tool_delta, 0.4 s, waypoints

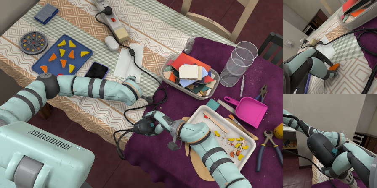R 75 995 361, -66 74 -10, -36 -20 91, 22, tips 13 17 103, 17 54 106, 2 49 104. L 33 1142 570, -1 100 0, -1 0 -100, 6, tips 13 -26 105, 13 -53 105, 6 -36 58. Base. Camera 1155, 6 90 44, 100 -7 0

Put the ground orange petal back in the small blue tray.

R501500499500500500485t502510498i500492498m501499500 L500500485500500500494t500496499i501504499m500500500 B500500500
